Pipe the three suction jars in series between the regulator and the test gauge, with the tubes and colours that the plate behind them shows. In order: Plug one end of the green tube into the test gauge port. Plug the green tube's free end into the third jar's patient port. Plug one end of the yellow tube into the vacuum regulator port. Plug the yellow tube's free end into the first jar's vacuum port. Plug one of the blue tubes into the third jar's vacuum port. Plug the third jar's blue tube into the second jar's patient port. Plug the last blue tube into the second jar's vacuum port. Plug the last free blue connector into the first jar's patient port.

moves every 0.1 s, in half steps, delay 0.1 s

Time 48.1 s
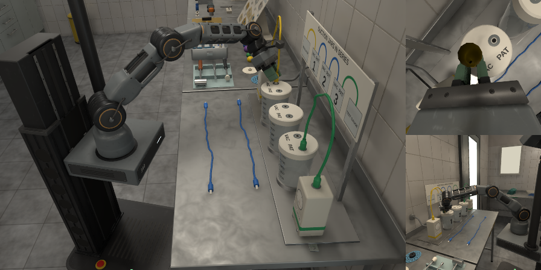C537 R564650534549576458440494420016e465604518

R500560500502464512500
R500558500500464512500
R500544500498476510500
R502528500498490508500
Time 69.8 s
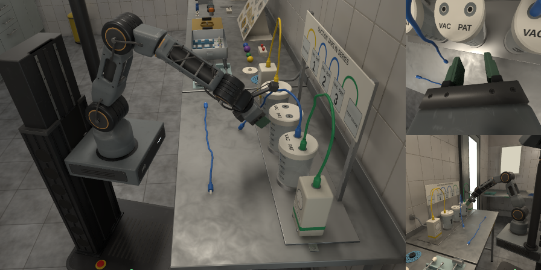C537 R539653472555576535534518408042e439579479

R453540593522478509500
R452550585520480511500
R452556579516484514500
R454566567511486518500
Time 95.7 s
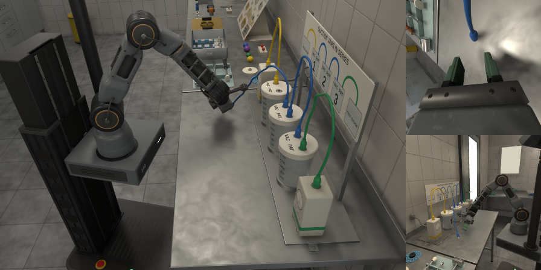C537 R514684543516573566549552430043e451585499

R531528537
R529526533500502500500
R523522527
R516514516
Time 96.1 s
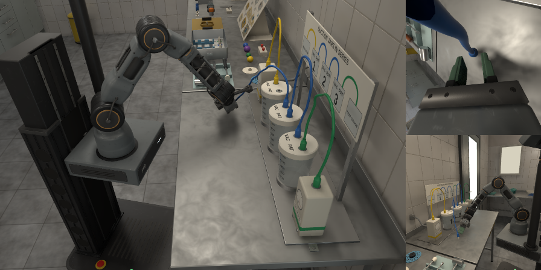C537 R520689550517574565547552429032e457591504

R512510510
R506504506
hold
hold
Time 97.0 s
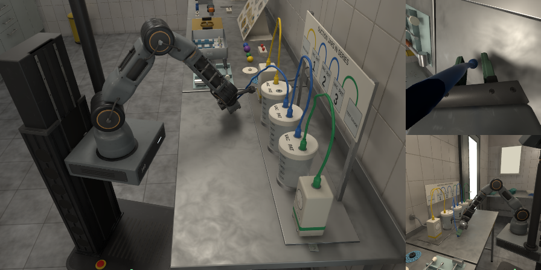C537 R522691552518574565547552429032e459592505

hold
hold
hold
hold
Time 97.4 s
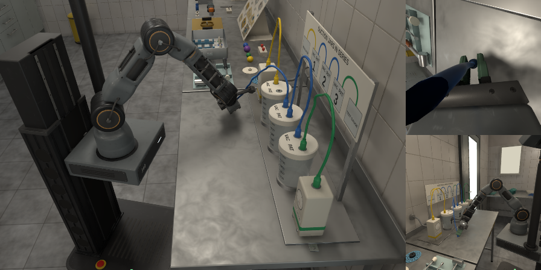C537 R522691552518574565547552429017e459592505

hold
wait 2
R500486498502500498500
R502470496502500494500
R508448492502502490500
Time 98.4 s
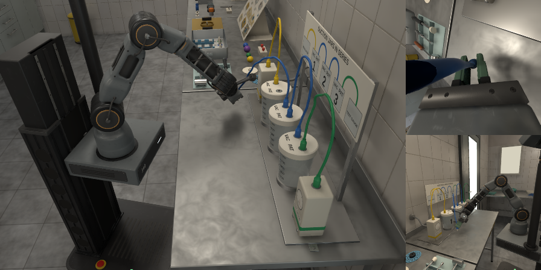C537 R526673548528569567550549428016e451585501

R543408447490508482500
R546412441484508484500
R550416437480508483500
R558426436476510485500
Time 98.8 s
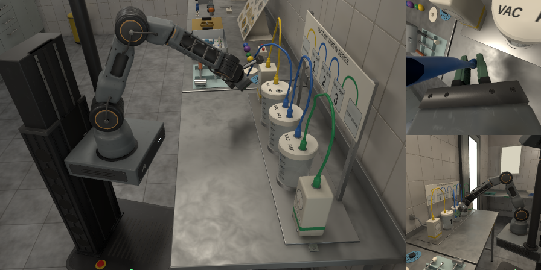C537 R536652534542570557552533421016e441579495

R566436436474512487500
R576456440472512487500
R581474448472512489500
R581494464474510491500
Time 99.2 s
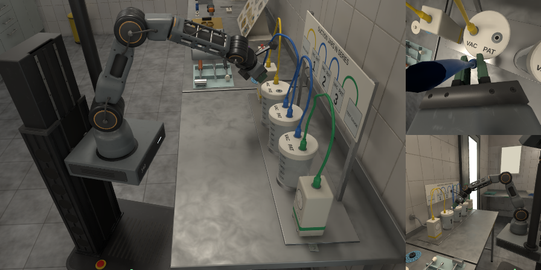C537 R549642522551575541548515413016e442580494

R573506480478508493500
R554512493484506496500
R534510503490504498500
R516506504496500498500
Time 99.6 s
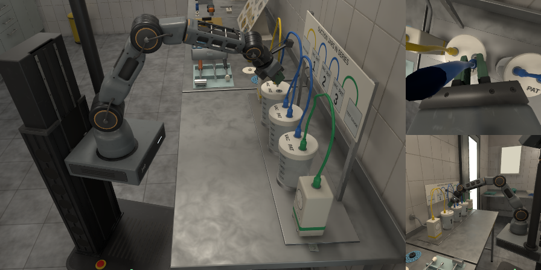C537 R564643518556579526543500410016e454587496

hold
hold
hold
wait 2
R500506500
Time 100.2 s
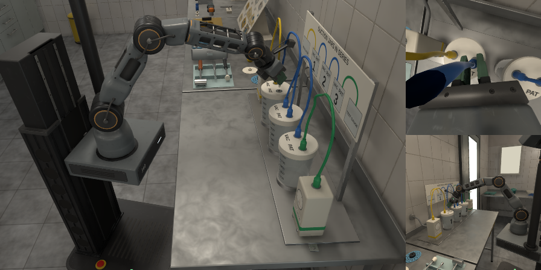C537 R564643519556578526543499410016e454587496

R500514502
R500520502
R500520500
R500520498
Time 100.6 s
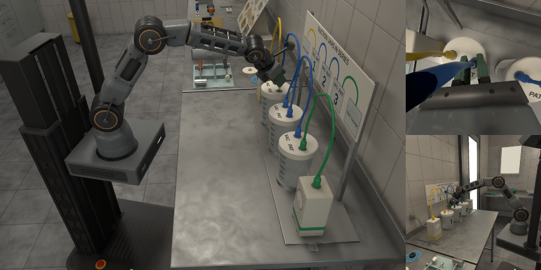C537 R564646519556578526543499410016e455587496

R500520500
R500514500
hold
hold
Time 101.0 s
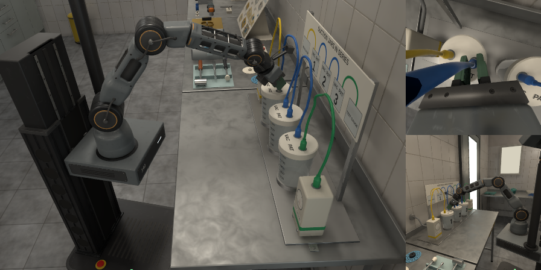C537 R564649519557578527543499410016e455588496

R500518500498500502500
R500530500498502504500
R500534500498512506500
R500538500498522506500
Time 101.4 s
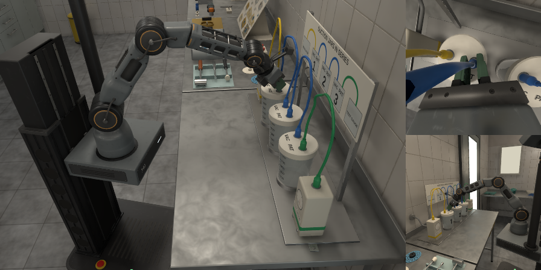C537 R564650519557578525542499409016e456588496

R500542500498532508500
R498542500500536510500
R498540500500538510500
R498542500500538510500
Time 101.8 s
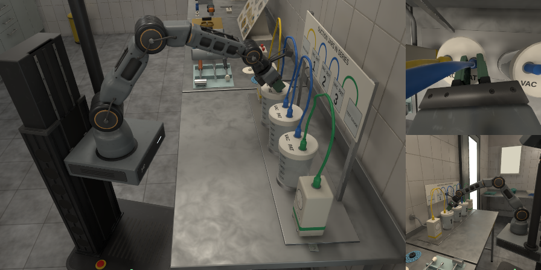C537 R564652519561578512520499402016e455588499

R498546500500538510500
R498548500500538510500
R498550500500532510500
R498548500500524512500
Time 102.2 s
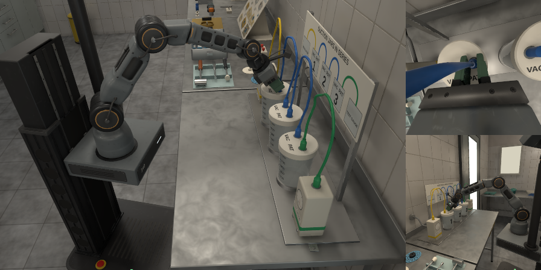C537 R564652519562578495491500400016e456589502

R498534500498514508500
R500516500498506504500
R500504500498502502500
R500496500
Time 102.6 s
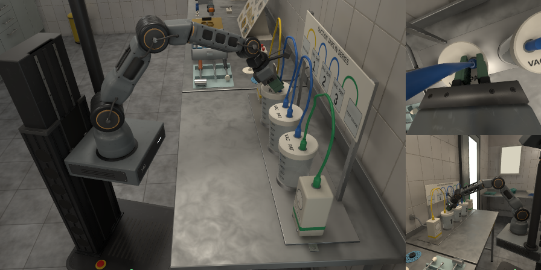C537 R564652518561579491486500401016e456589503

R500494500500500500500
R500492500500500500512
hold
R500490502500500498500
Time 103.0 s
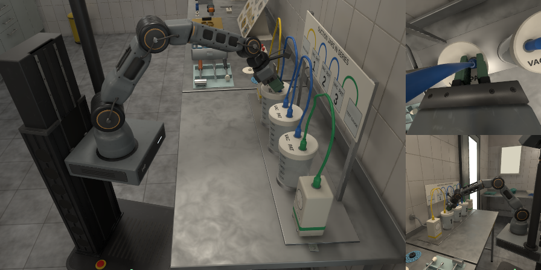C537 R564652519560579490485499401016e456589503

hold
hold
hold
hold
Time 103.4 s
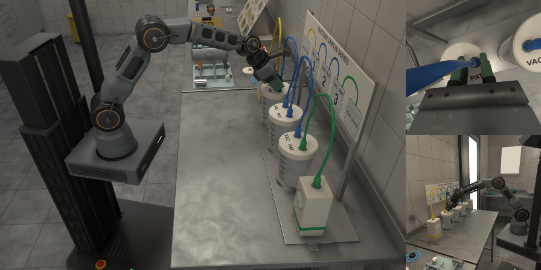C537 R564651519561578490485499401028e455589503

hold
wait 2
R500502498
hold
R500502500
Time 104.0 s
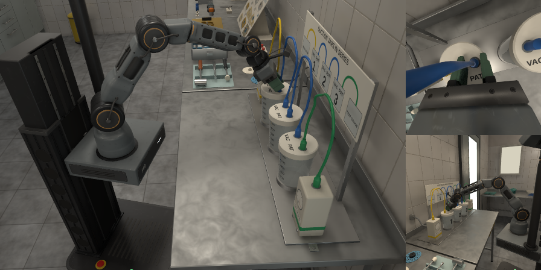C537 R564651519561578490485499401028e455589503

hold
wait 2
R488496500500500500540
R476492501500500500540
R458482505500500500540
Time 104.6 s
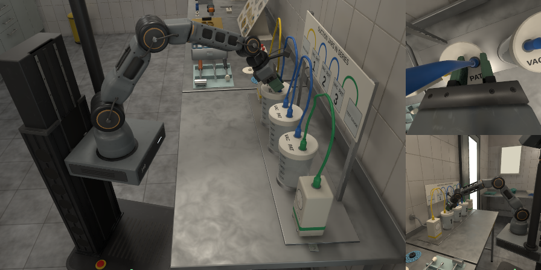C537 R564651519561578490485499401028e455588503

R442476506500500500540
R426468508500500500540
R418462506500500502540
R416458504500500502540
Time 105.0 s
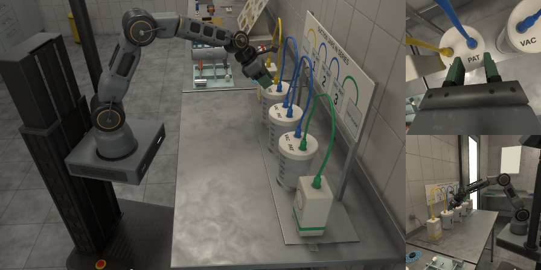C537 R549645520562578490485499401049e440579501

R416458502500500500540
R422462500
R434468500
R454476501
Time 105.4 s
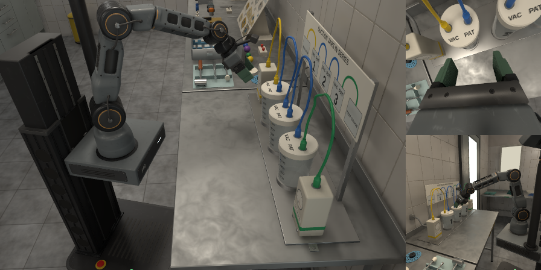C537 R532637521562578490485499401081e424574496

R472484501
R486494500
R496498500
hold
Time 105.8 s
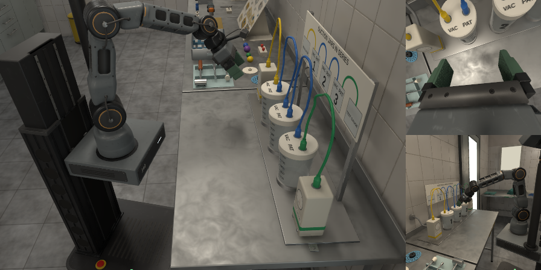C537 R527634521562578490485499401094e421573495

hold
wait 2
R500498500
hold
hold
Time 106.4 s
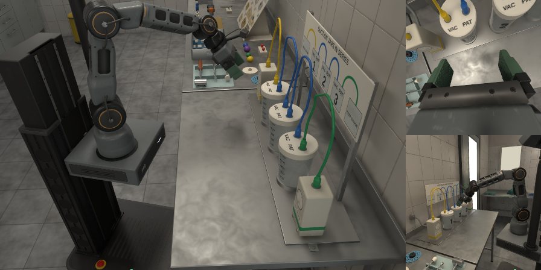C537 R527634521561578490485499401094e421573495

hold
hold
hold
hold
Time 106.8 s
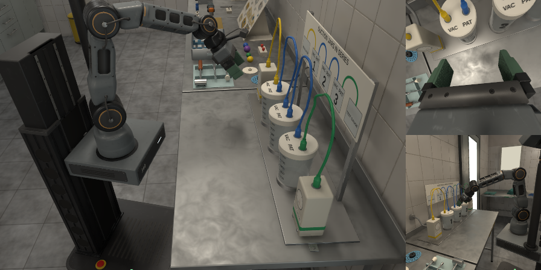C537 R527634521561578490485499401094e421573495

hold
hold
hold
hold
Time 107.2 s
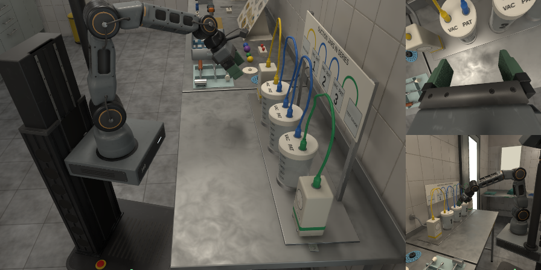C537 R527634521561578490485499401094e421573495

done
